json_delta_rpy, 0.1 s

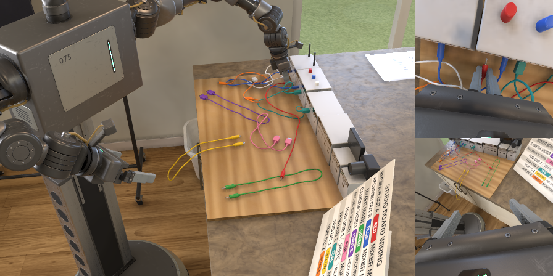R 432 -144 357, 4 75 -66, 100 -6 0, 110. L 288 797 65, 19 18 -96, 68 -73 0, 11. Base. Camera 1078 -603 1028, -52 59 -62, 77 63 -6

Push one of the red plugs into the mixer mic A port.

{"left": {"position": {"x": 0.6, "y": 0.9, "z": -0.2}, "grip": 0.01}}
